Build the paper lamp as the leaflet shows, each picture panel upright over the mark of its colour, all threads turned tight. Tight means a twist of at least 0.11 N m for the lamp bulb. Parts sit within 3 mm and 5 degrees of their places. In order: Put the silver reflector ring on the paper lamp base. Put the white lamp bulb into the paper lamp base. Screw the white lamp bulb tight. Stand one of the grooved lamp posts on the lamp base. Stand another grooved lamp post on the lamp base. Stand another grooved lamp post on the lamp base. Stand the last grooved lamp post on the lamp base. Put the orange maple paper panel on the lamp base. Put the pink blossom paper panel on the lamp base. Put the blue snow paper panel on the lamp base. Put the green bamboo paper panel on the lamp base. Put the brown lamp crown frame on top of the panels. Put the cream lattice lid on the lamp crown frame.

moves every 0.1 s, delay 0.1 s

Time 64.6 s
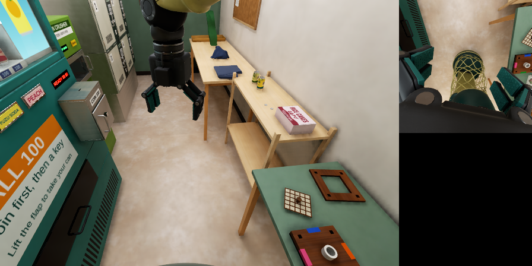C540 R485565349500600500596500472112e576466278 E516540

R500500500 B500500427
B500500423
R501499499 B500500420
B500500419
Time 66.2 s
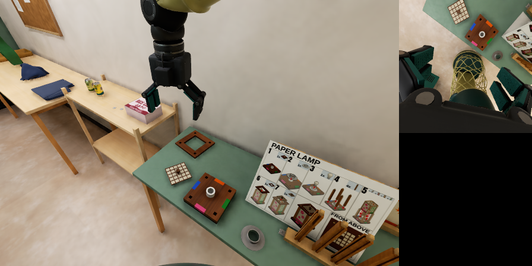C540 R485565349500600500596500472112e575466279 E516540

R498500500 B500500492
hold
hold
hold
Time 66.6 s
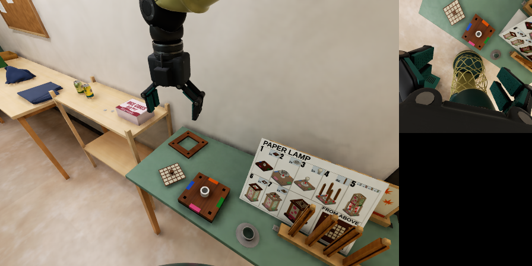C540 R484566348500600500596500472112e574466279 E516540

hold
E499500
E486505
E458516
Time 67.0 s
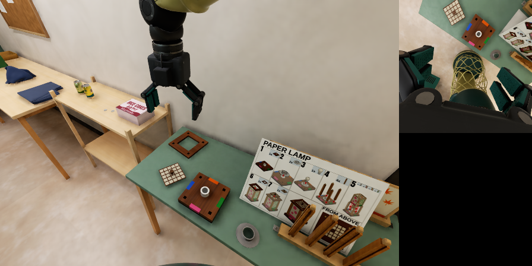C540 R484565348500600500596500473112e574466280 E516540

E426528
E403537
E400538
E418531
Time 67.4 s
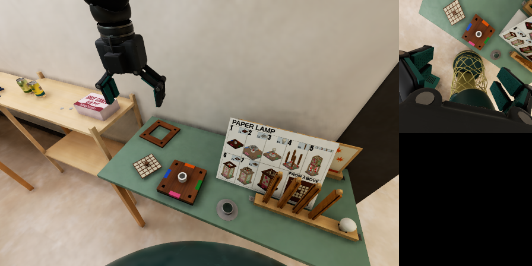C547 R448563338500600500600500503112e555463300 E498547

E450519
hold
hold
hold
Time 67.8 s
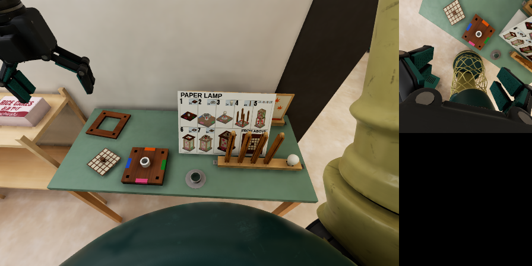C552 R425561325500600500597500525112e537461311 E486552

hold
hold
hold
R508510500500498500464
R517521501500495500500
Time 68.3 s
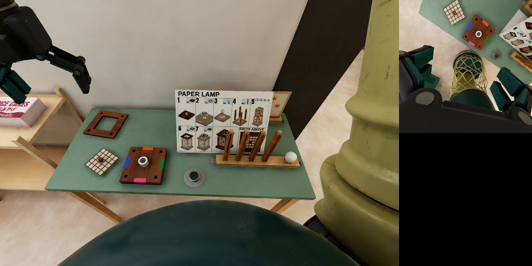C552 R426563324500600500596500527111e538462312 E485552

R525531502500492500500
R531536503500489500500e519509518
R533539503500488500500e521511521
R534540503500487500500e520511520
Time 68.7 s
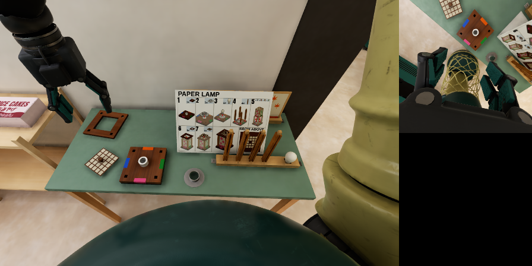C552 R438578326500600500591500541076e545465318 E485552

R533540502500485500500e518512520
R533540502500484500500e517513520
R533540502500484499500e516514520
R533539503500484500500
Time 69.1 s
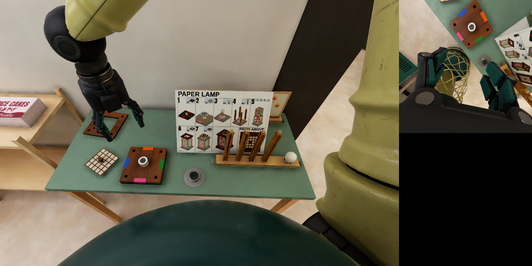C552 R452596327500600500579500561076e553471327 E485552

R533540503500484500500
R533540502500483500500e513516519
R533540502500483499500e513518520
R533539503500483499500e512518518
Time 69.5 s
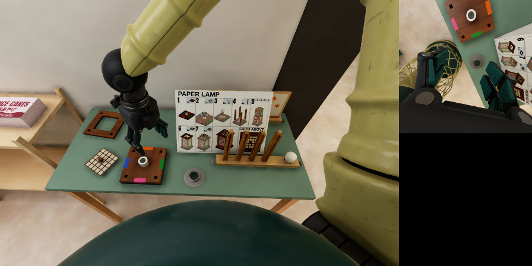C552 R467613328500600500561500579076e559478336 E485552

R533539502500483500500e511517517
R533540502500483500500e509517517
R531541502501483500500e505518517
R529542502501484500500e502519518
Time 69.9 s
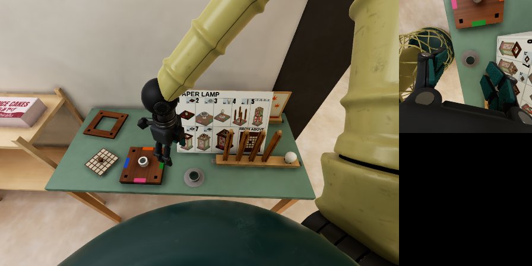C552 R481631330500600500538500592076e563486344 E485552

R526543502500485500500e496520518
R524545501500485500500e490523519
R520547501501486499500e484526521
R516548501501487499500e481530523
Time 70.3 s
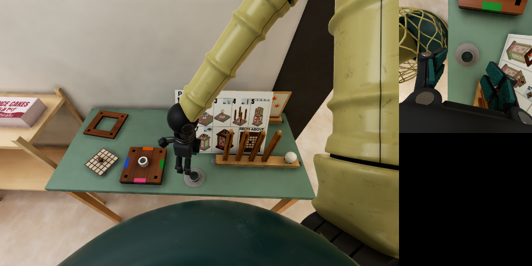C552 R492651331500600500517500599076e560497353 E485552

R511548501500489500500e480534523
R508546500500490500500e482536523
R504536500501493500500
R501525500501496500500
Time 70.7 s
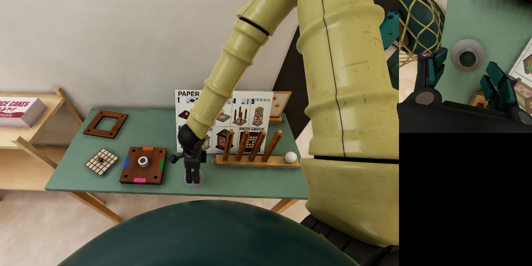C552 R495671331500600500502500600076e553512362 E485552

R500512499
R499504499
R499500500
hold
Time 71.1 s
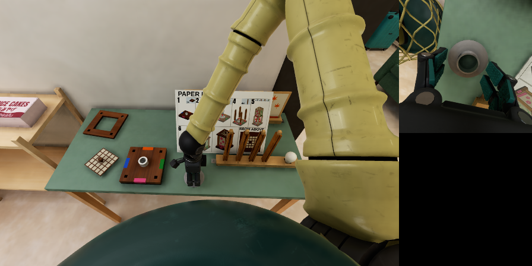C552 R495674331500600500500500600076e551515364 E485552

hold
R500502501
R500504502
R500505502
R500505502
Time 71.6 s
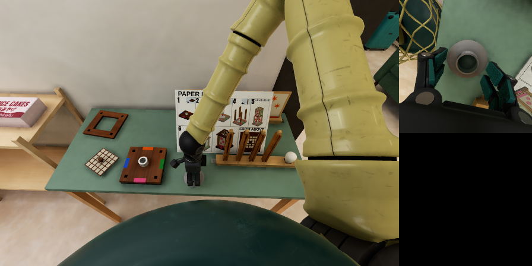C552 R495675332500600500500500600076e551517365 E485552

R499505502
R499505502
R500505501
R500505500
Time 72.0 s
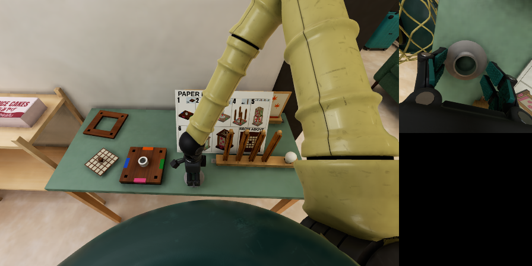C552 R495678333500600500501500600076e550519366 E485552

R500505500
R500506500
R500506500
R500504500
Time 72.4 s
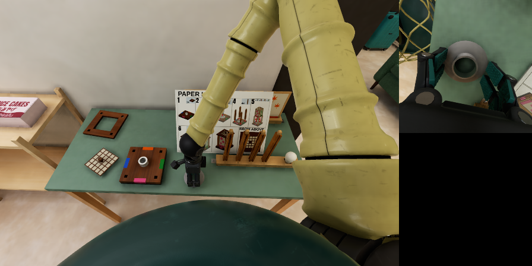C552 R495680333500600500500500600076e550521367 E485552

hold
hold
hold
R500500500500500500460
hold
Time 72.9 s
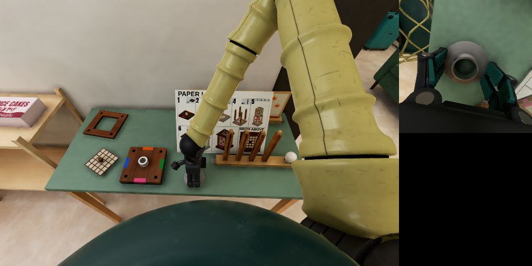C552 R495681333500600500500500600076e550522367 E485552

hold
hold
hold
hold
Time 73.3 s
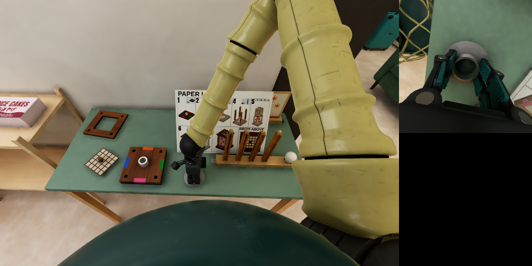C552 R495681333500600500500500600045e550522367 E485552

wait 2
R494489501500499500500
R486478503500498500500
R472473506500496500500e482472485
R460475509500494500500e477478487
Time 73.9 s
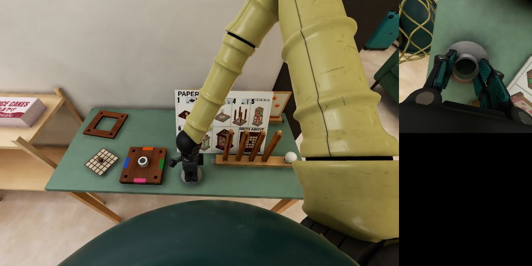C552 R489674334500600500497500600045e545514364 E485552

R454479512500494500500e476486490
R452482513500493500500e480494494
R451483512500493500500e483500497
R450484512500493501500e484504500
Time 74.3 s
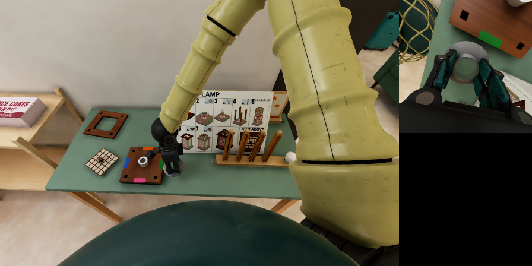C552 R468665339501600500487500599045e536510360 E485552

R449486512500492501500e483508502
R450488513500493500500e481510502
R451492513500494500500e479513502
R455498511500495501500e477516503
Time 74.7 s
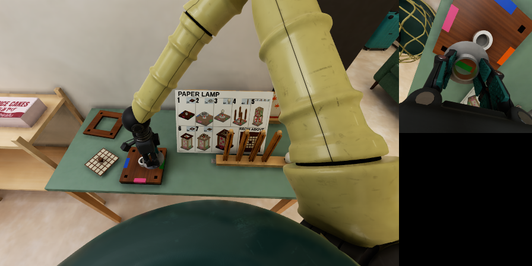C552 R446660344501600500477501597045e528515361 E485552

R471508507500496501500e481515503
R487516503e486513503
R497512501e493508501
Re498502500
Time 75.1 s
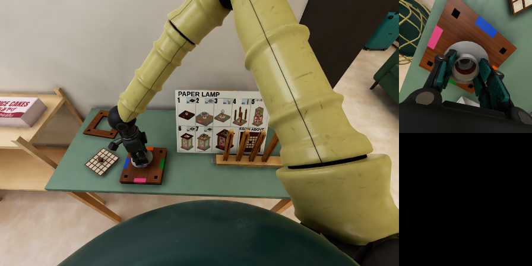C552 R438664346500600499473501596045e521521362 E485552

hold
hold
R500501500
R500503499
